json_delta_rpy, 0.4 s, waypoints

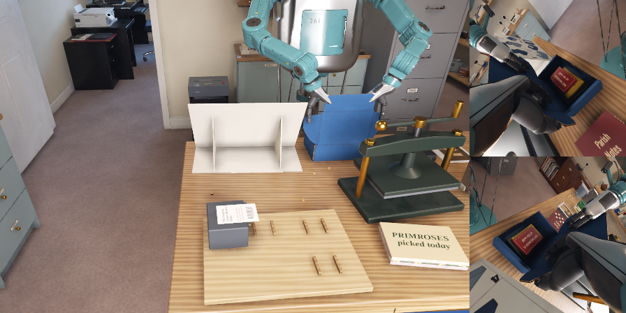R 524 -107 175, 9 -18 -98, -8 98 -19, 39, tips 14 19 125, 21 74 126, 4 73 126. L 520 113 175, 8 19 -98, 4 98 19, 39, tips 14 -19 125, 21 -73 125, 4 -73 126. Base. Camera 1692 -473 755, -85 4 -53, 5 100 -1

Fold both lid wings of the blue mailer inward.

{"right": {"position": {"x": -28.2, "y": 8.3, "z": -0.1}, "rotation": {"roll": 3.5, "pitch": -9.1, "yaw": -13.0}, "grip": 0.37, "thumb": {"thumb_x": 3.5, "thumb_y": 3.6, "thumb_z": 0.0}, "index": {"index_x": 0.0, "index_y": -0.4, "index_z": 0.0}, "middle": {"middle_x": 0.1, "middle_y": 0.4, "middle_z": -0.3}}, "left": {"position": {"x": -27.6, "y": -9.4, "z": -1.1}, "rotation": {"roll": -3.2, "pitch": -9.1, "yaw": 13.1}, "grip": 0.37, "thumb": {"thumb_x": 2.9, "thumb_y": -3.2, "thumb_z": -0.5}, "index": {"index_x": 0.0, "index_y": -0.2, "index_z": 0.0}, "middle": {"middle_x": 0.1, "middle_y": 0.6, "middle_z": -0.1}}, "base": {"forward": 0.0, "left": -0.1, "turn_left": 0.0}}
